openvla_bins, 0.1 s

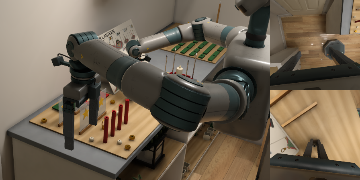R -24 33 2167, -8 88 47, 39 46 -80, 19. L -149 118 1206, -8 88 47, 37 -41 83, 128. Base. Camera 1068, 8 -88 -47

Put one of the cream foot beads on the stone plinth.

139 112 124 127 141 135 33 128 128 128 128 128 128 255 128 128 128
